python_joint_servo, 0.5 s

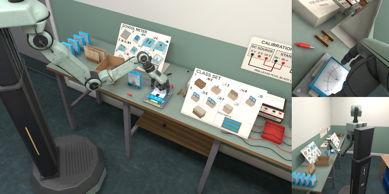R joints -5 26 88 -25 -87 39, 724 -19 857, -1 -1 -100, 78 -63 0, 59, tips 20 5 149, 20 112 150, 8 54 77, -13 51 68. Torso joints 614. Base. Camera 282 -1187 1947, 21 70 -68, 96 -26 2
arm.servo_j([-0.085, 0.461, 1.534, -0.441, -1.515, 0.677])
arm.gripper.move(0.059)
arm.move_thumb(0.020, 0.005, 0.149)
arm.move_index(0.020, 0.112, 0.150)
arm.move_middle(0.008, 0.054, 0.077)
arm.move_ring(-0.013, 0.051, 0.068)
torso.move(0.614)
base.move(0.000, 0.000, 0.000)

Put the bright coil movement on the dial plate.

arm.servo_j([-0.085, 0.474, 1.560, -0.440, -1.551, 0.660])
arm.gripper.move(0.065)
arm.move_thumb(0.020, -0.001, 0.148)
arm.move_index(0.020, 0.114, 0.149)
arm.move_middle(0.008, 0.052, 0.090)
arm.move_ring(-0.013, 0.048, 0.079)
